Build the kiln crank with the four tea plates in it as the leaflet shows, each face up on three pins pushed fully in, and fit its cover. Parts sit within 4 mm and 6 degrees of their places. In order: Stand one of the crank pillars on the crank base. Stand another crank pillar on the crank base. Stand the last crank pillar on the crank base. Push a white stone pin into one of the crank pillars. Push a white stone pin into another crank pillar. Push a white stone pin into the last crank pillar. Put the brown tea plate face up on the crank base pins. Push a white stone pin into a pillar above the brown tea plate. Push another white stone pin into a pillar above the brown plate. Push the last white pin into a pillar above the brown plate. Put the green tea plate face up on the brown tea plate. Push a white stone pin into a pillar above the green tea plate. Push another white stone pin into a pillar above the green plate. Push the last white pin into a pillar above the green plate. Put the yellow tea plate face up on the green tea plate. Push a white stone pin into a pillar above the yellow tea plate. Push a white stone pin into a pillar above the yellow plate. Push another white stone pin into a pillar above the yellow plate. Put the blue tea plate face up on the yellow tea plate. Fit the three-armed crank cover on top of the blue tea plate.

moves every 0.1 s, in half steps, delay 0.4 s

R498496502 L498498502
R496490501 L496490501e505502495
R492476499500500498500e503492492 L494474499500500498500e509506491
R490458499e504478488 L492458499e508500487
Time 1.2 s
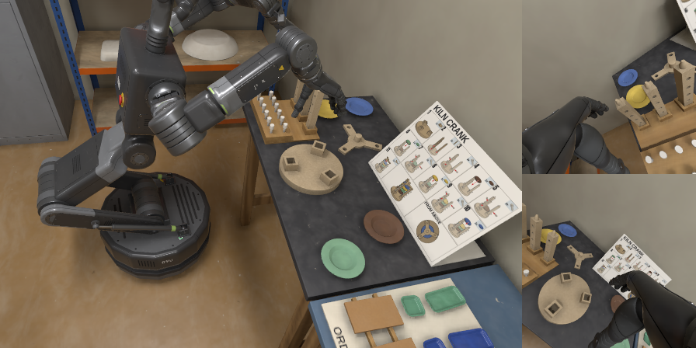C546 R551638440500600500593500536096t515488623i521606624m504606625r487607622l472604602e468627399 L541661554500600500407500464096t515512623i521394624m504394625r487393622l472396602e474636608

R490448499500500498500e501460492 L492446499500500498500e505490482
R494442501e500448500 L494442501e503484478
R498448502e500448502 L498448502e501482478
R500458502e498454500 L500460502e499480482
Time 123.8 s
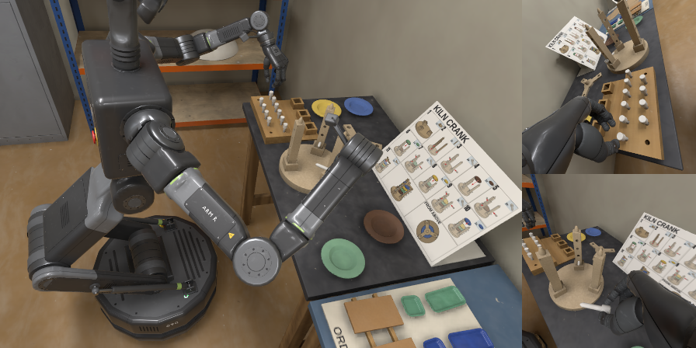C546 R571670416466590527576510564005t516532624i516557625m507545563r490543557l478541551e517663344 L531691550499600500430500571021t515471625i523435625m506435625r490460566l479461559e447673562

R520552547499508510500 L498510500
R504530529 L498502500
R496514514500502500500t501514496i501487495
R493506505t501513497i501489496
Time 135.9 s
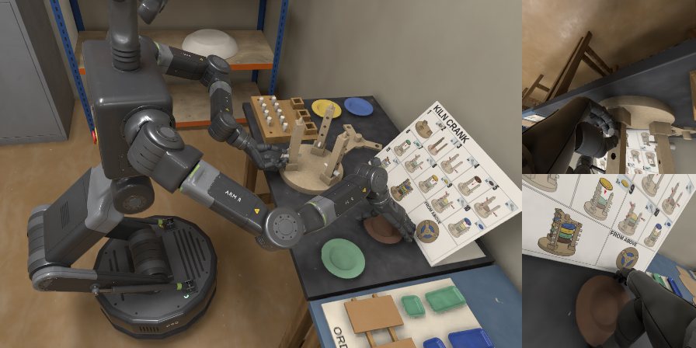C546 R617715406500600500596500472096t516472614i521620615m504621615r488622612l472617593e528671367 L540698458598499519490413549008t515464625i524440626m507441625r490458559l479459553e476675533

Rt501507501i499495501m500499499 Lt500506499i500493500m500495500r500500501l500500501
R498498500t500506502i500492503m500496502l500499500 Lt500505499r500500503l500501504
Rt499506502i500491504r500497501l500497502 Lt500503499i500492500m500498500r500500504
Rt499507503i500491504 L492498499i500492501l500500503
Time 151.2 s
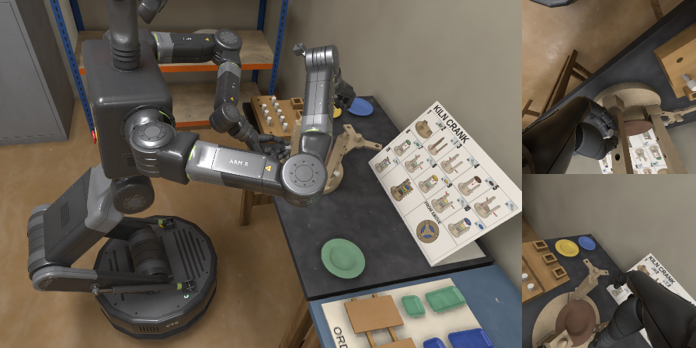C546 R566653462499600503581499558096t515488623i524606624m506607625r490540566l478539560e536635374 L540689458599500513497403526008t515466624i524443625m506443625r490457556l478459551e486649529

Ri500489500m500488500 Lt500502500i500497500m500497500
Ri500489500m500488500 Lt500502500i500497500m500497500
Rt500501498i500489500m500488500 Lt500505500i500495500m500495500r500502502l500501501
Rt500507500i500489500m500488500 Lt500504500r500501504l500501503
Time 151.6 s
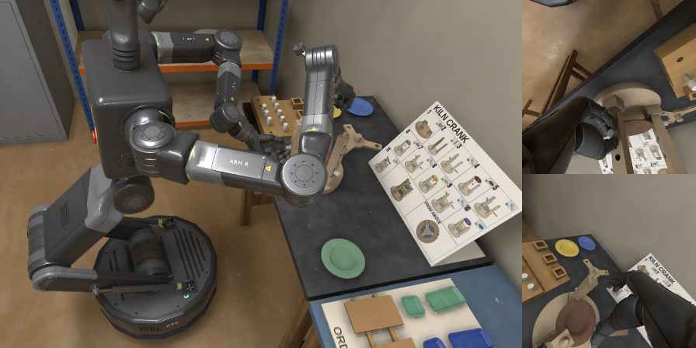C546 R566653462499600503581499558080t515500624i524594626m506595625r490540566l478539560e536635374 L540689458599500513497403526010t515467625i524442625m506442626r490457556l478459551e486649529

Rt500512500i500488500m500488500 L492496501r500503505l501503504
Rt500512500i500488500m500488500 L484496500r500501506l501501505
Rt500511500i500494500m500495500 L472496500500500502500t500499500
R497496504t500511500i500494500m500495500 L459494502497498504500r500500504l500500502
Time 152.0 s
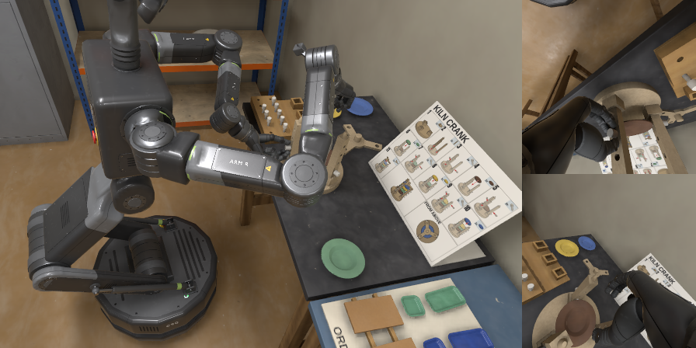C546 R566653462499600503581499558060t515505624i524580626m506580625r490540566l478539560e536635374 L540689458599500513497403526018t515471625i524438625m506437625r490458557l478459551e486649529

R500488512t500511500m500497500 L447490519491492509500l500500502
R504480527t500502499i500496499m500497499e505482525 L442488540481482518500r500500502
R505474553498500500500t500506499i500496499m500495499r500501498l500500498 L445488573467472530500l500500502
R503472577t499500500i500501500m501500500r500501500l501500500 L453490600458464540500
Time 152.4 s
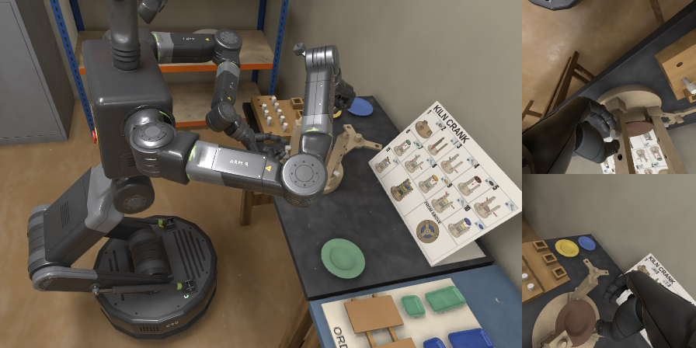C546 R566653462499600503581499558034t515519625i524568626m506568625r490540566l478539560e536635374 L536689458599502513498404526021t515472625i524436625m506436626r490460563l479461557e486649530

R492488596498502498500t500504500i500499500m500499500l501500500 L467492620451456548500
R479514602498504498500t500500501i500502500m500502500r500500501 L481494631448452553500
R465548592t500501500i500501500m500501500 L497494633446452555500
R453574576498502500500e499528563 L509494637444452555500
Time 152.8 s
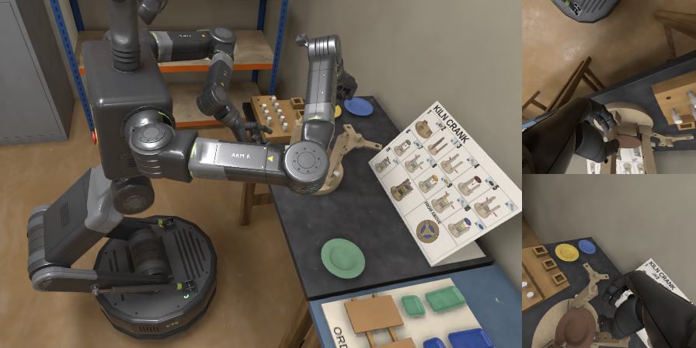C546 R567649470499600503581500558021t515527624i524563625m506563625r490540565l478539559e537632380 L524688470594522526509411544020t515471625i524436625m506436626r490460566l478461559e481651539

R445592559e498536540 L523494637444450553500
R441602544500502498500e498544528 L534494632446452551500i499500500
R445598529 L540496617453458546500
R451592517 L544500603460464543500
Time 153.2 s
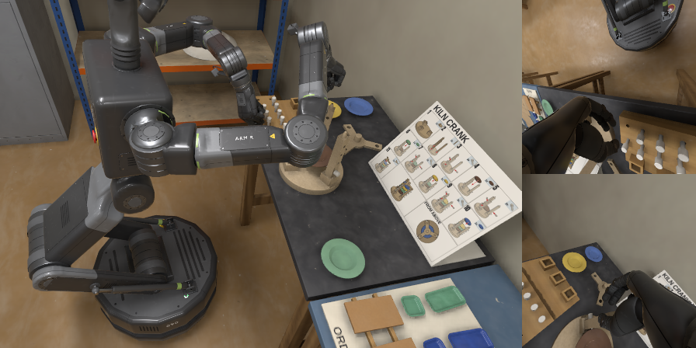C546 R562655491499600501582500557021t515528624i524564625m506565625r490541566l479539559e538631399 L520689498564568536518441579020t515471625i524436625m506436626r490460566l478461559e460652561

R458582510500500500500 L546506589465468535500
R465578507 L544512577471472530500
R473566504 L533518555481480521500
R484552500e497524504 L518524527490488511500
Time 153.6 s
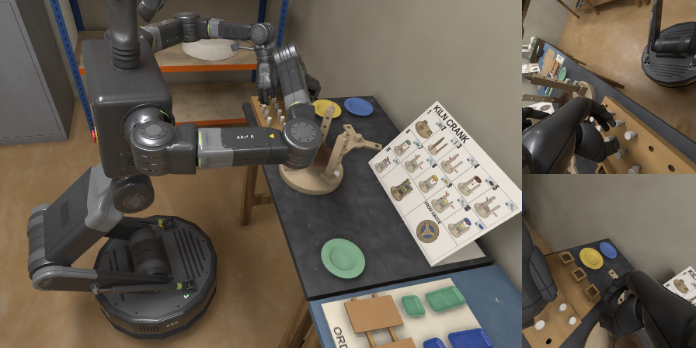C546 R551677500500600500583500556021t515529624i524564625m507565625r490541566l479539559e537640407 L526690526523596519502481598021t515471625i523435625m506436626r490460566l478461559e449652568

R494536497 L507530509497496504500
R496528497 L502528500
R498520498 L500520498502500500500
R500514498 L498514498
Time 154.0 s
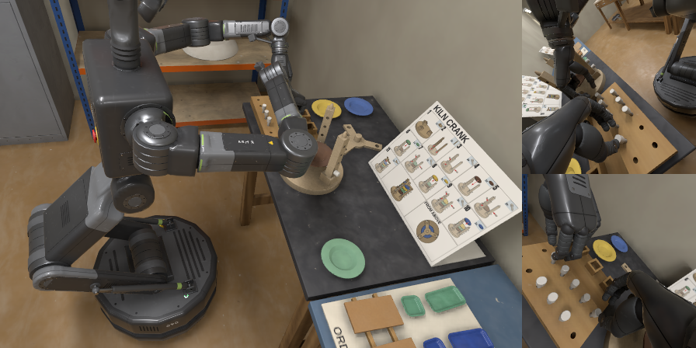C546 R544693502500600500583500556021t515529624i524564625m507565625r490541566l479539559e536650409 L534693540501600500486500599021t515471625i523435625m506436626r490460566l478461559e457654563

R500506498 L498506498
hold
L498498498
hold
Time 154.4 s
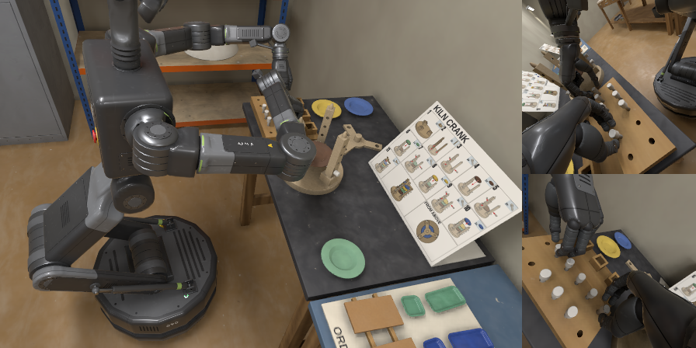C546 R544699502500600500583500556021t515529624i524564625m507565625r490541566l479539559e536653409 L534699541500600500485500599021t515471625i523435625m506436626r490460566l478461559e458656561

hold
hold
hold
L501496496
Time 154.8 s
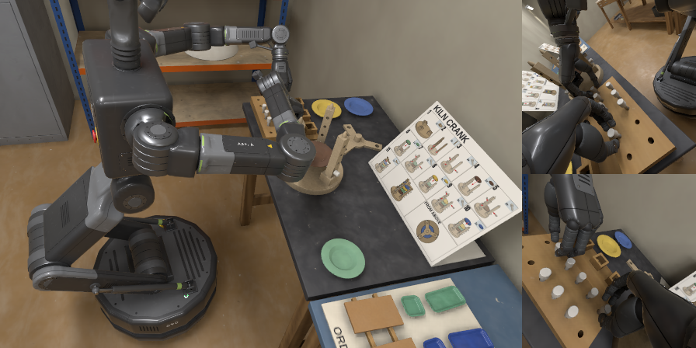C546 R544700502500600500583500556021t515529624i524564625m507565625r490541566l479539559e536653409 L534700541500600500485500599021t515471625i523435625m506436626r490460566l478461559e458657561

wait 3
R499498494t500505500i500496500m500496500
R499500492500502500500
Ri500496500m500496500
Rt500504500i500496500m500496500
Rt500504500i500496500m500496500
